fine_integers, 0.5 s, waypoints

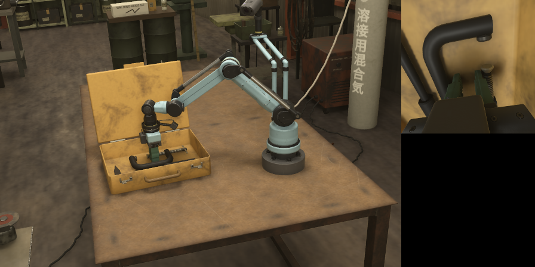R 475 -116 857, 0 0 -100, 20 -98 0, 26. Camera 410 1619 1752, -6 -91 -42, -99 10 -6
47529,-11580,85745,31217,3202,-15,2554

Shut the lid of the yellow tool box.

47747,-12673,92739,30716,3335,730,2555
